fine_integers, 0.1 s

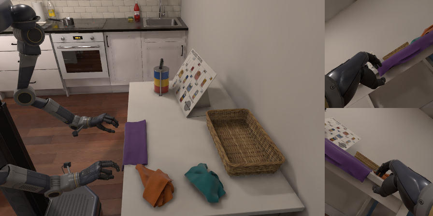R 449 -211 837, 82 19 -55, 53 13 84, 35, tips 14 22 124, 24 72 126, 6 72 125, -10 41 66, -21 39 59. L 417 123 817, 86 -20 -48, -46 11 -88, 36, tips 15 -22 124, 24 -72 125, 7 -73 125, -10 -40 66, -22 -39 59. Base. Camera 604 -872 1604, 7 83 -55, 100 -8 0
44947,-21088,83738,14524,18308,9877,3545,1446,2176,12428,2374,7219,12555,632,7223,12518,-952,4068,6575,-2102,3892,5922,41668,12343,81675,-14050,17694,-10546,3593,1522,-2161,12407,2411,-7248,12502,663,-7259,12524,-982,-4011,6626,-2152,-3935,5915,0,0,0

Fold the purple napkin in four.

44942,-21179,83767,14529,18310,9871,3572,1468,2235,12432,2370,7190,12552,629,7196,12514,-955,4073,6593,-2145,3881,5916,41532,12384,81592,-14000,17674,-10569,3599,1500,-2214,12411,2408,-7219,12501,659,-7235,12520,-983,-4014,6642,-2131,-3937,5917,-19,1,0
